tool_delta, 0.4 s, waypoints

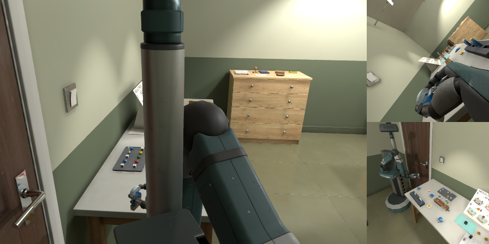R -131 492 708, -90 -11 43, 44 -2 90, 21, tips 15 22 124, 15 71 125, 7 45 63. Base. Camera 635, 1 35 94, 100 -2 0

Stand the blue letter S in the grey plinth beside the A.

R500500500500500500485t501518496i502482495m500500500 B620506558
